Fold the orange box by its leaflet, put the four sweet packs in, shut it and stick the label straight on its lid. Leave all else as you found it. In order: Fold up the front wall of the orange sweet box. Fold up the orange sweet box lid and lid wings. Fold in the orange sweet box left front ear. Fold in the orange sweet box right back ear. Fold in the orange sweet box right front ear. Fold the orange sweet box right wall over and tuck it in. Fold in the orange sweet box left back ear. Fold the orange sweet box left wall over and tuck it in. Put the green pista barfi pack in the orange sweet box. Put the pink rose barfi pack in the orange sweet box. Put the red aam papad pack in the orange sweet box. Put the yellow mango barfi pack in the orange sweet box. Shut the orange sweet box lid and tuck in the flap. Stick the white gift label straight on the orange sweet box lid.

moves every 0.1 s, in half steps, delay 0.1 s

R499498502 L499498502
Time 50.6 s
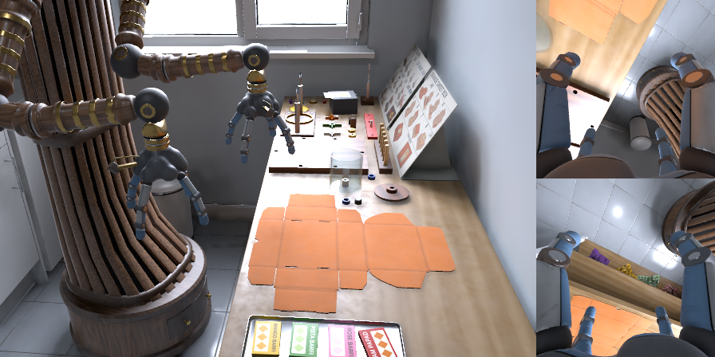C527 R431664532500600500540500592196t500390679i609500679m500609679r391500679e327598544 L489661629500600500460500408195t500610679i610500679m500390679r390500679e387596651

B500498501
B501495502
B502489504
B502483505
B503478507
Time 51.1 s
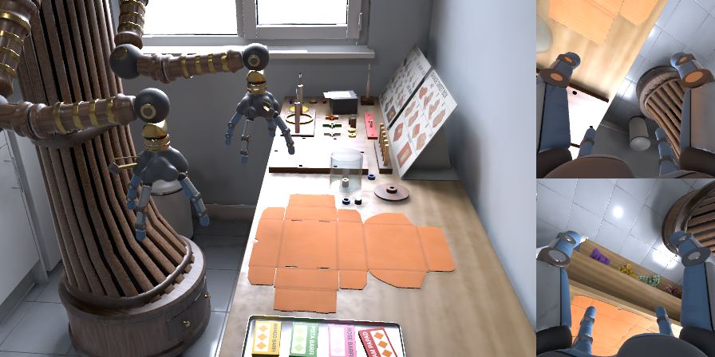C527 R431664529500600500539500592196t500390679i609500679m500609679r391500679e327598540 L488661626500600500461500408195t500610679i610500679m500390679r390500679e386596647

B504473509
B504468511
B505464513
B506460514
B506456515
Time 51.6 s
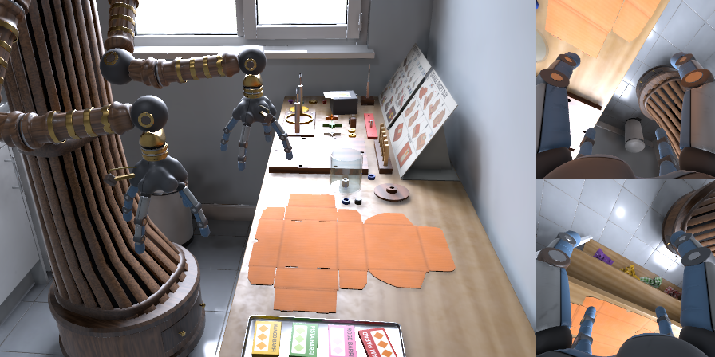C527 R433664514500600500535500594196t500390679i609500679m500609679r391500679e329598521 L486661614500600500465500406195t500610679i610500679m500390679r390500679e383596630

B507453516
B507451518
B508449518
B508447518
B508445519
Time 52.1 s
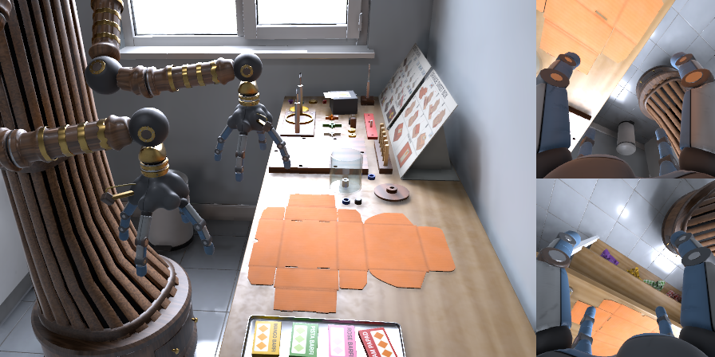C527 R437664495500600500529500596196t500390679i609500679m500609679r391500679e332598498 L483661598500600500471500404195t500610679i610500679m500390679r390500679e380596611

B508445520
B508445519
B508446518
B507447519
B507448519
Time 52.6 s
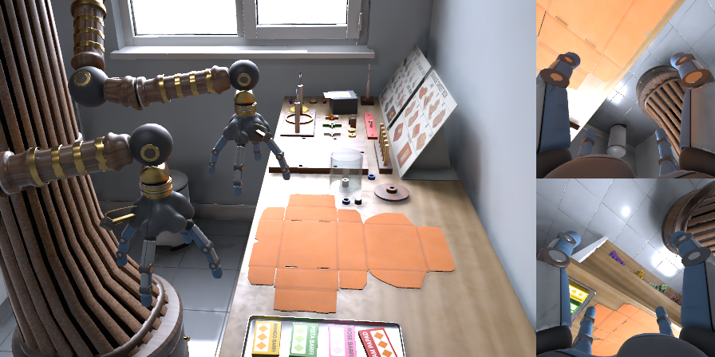C527 R443664472500600500522500598196t500390679i609500679m500609679r391500679e339598468 L482661578500600500478500402195t500610679i610500679m500390679r390500679e378596583

B507450517
B507453516
B507456515
B506460514
B505464513
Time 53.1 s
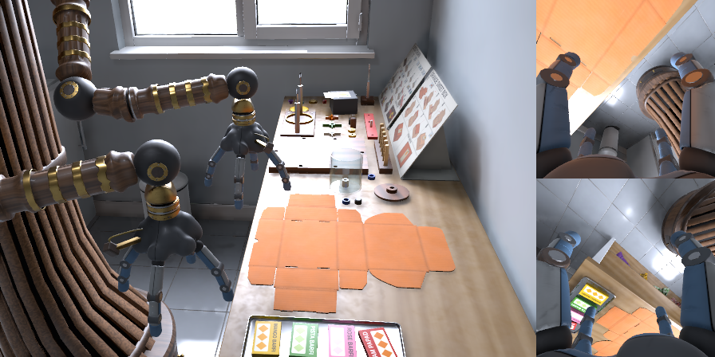C527 R450664451500600500515500599196t500390679i609500679m500609679r391500679e347598436 L482661559500600500485500401195t500610679i610500679m500390679r390500679e378596555

B504469511
B504473509
B503478508
B502483506
B501489504
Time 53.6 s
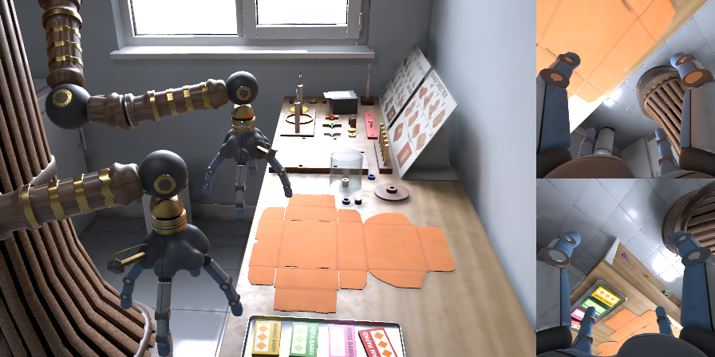C527 R455664441500600500511500599196t500390679i609500679m500609679r391500679e352598423 L482661550500600500489500401195t500610679i610500679m500390679r390500679e378596542

B501494502
hold
hold
hold
hold
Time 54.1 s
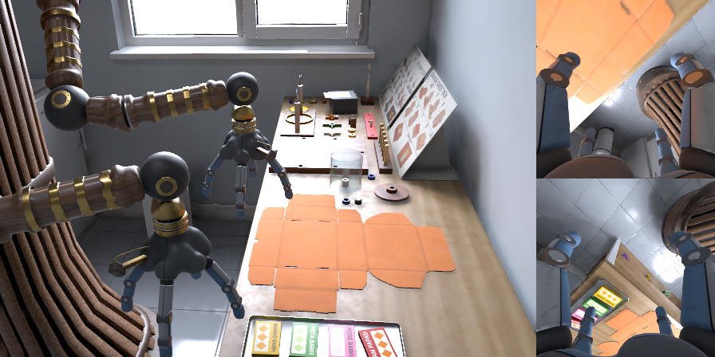C527 R455664440500600500511500599196t500390679i609500679m500609679r391500679e353598421 L482661550500600500489500401195t500610679i610500679m500390679r390500679e378596541

hold
hold
L499498502
L503496502
L506494502498502499500
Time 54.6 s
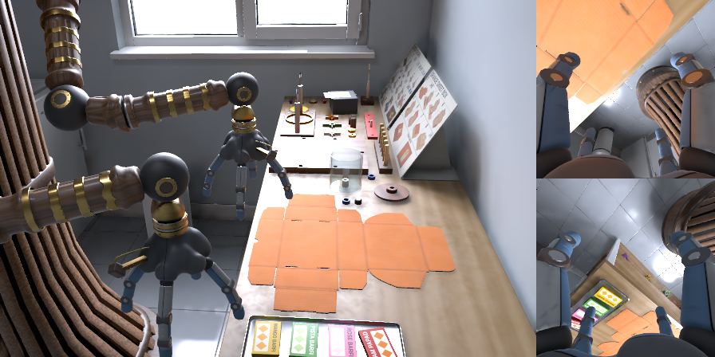C527 R455664440500600500511500599196t500390679i609500679m500609679r391500679e353598421 L483661549500600500489500401195t500610679i610500679m500390679r390500679e379596541

L508492499497504498500
L512490497498504496500
L518488496498504496500e514502505
L522486497496504495500e520502507
L525484496496506495500e521500505
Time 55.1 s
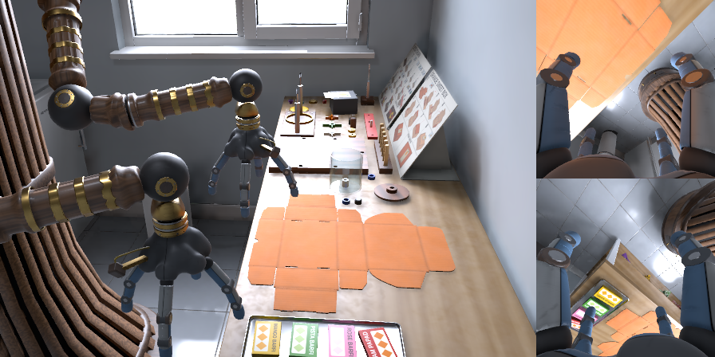C527 R455664440500600500511500599196t500390679i609500679m500609679r391500679e353598421 L487658548503600498485499401195t500610679i610500679m500390679r390500679e381596541

L526482495495508494500e521498505
L531478495495508494500e522500507
L534476495493510492500e527500507
L538474493494510491500e527500507
L540472493494510491500e528498509
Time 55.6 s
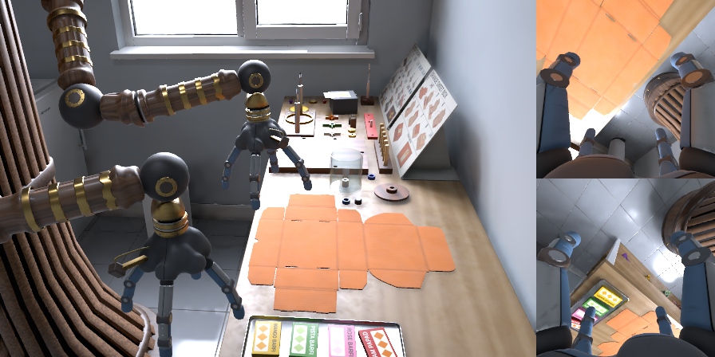C527 R455664440500600500511500599196t500390679i609500679m500609679r391500679e353598421 L496653546508599493477495403195t500610679i610500679m500390679r390500679e386596543

L540472493494512491500e530498510
L542470494496514489500e530500513
L544466495494514488500e532502514
L545464496494516488500e534500515
L546464495494516488500e537500517
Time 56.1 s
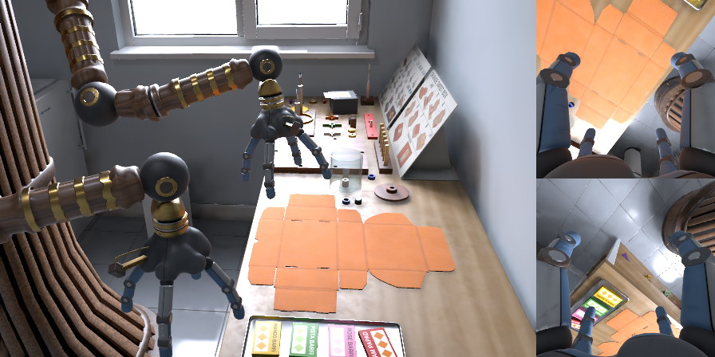C527 R455664440500600500511500599196t500390679i609500679m500609679r391500679e352598421 L509645543516598488465494407195t500610679i610500679m500390679r390500679e394596546

L546464495495516486500e536500519
L545464496497518488500e537500520
L545462496497520488500e538498523
L544462498497520488500e538500526
L543464499497520488500e537502527
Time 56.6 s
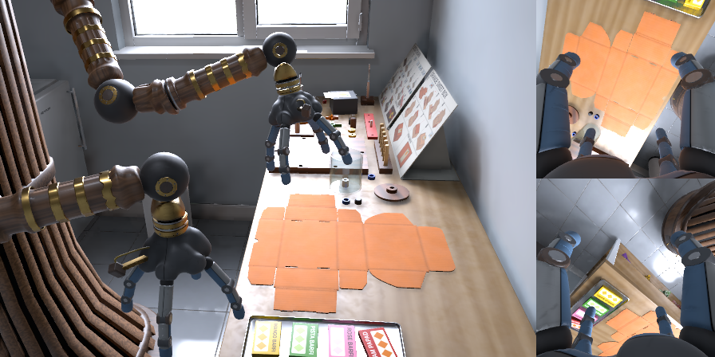C527 R455664440500600500511500599196t500390679i609500679m500609679r391500679e352598421 L522635541523595482448496415195t500610679i610500679m500390679r390500679e404596551

L540466503498522486500e536502529
L540466503498522486500e536500529
L538468503500522487500e536500532
L535470503500524487500e537502535
L534474505501524488500e535502536
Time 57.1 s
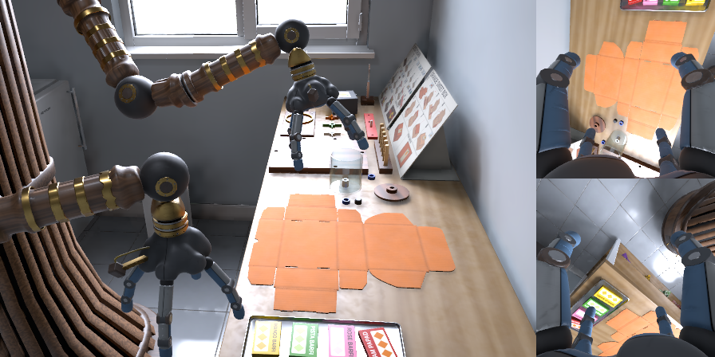C527 R455664440500600500511500599196t500390679i609500679m500609679r391500679e352598421 L534626540530592476431503428195t500610679i610500679m500390679r390500679e414597559

L531478508501526488500e536500539
L527480510501526488500e533500539
L524484511503526490500e532502541
L522488511504526491500e532502544
L520492513504528491500e531500545
